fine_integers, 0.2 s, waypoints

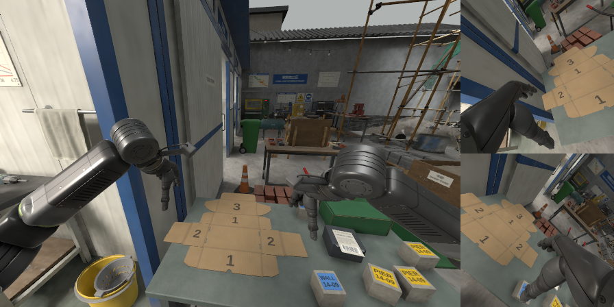R 439 -219 330, 0 0 -100, 100 0 0, 96, tips 15 -12 123, 21 106 124, 4 106 125, -13 107 122, -28 104 102. L 516 160 365, 0 0 -100, -100 0 0, 96, tips 15 12 123, 21 -106 124, 4 -106 125, -13 -107 122, -28 -104 102. Base. Head -2 17. Camera 105 -3 642, 94 -4 -34, -4 -100 0
43935,-21870,33010,22207,22192,28,9600,1493,-1204,12306,2112,10563,12425,394,10632,12533,-1255,10667,12163,-2815,10435,10223,51578,15957,36509,22200,-22186,-30,9600,1510,1200,12308,2107,-10566,12423,400,-10620,12530,-1252,-10689,12154,-2813,-10438,10221,0,0,0,-429,3030

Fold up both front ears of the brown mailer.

44237,-21943,32913,22231,22216,0,9600,1492,-1200,12307,2112,10562,12425,393,10631,12533,-1256,10665,12164,-2815,10434,10224,51880,15873,36430,22181,-22181,-79,9600,1510,1200,12309,2107,-10566,12423,400,-10620,12530,-1252,-10689,12154,-2813,-10438,10221,4850,-530,-637,-430,3030
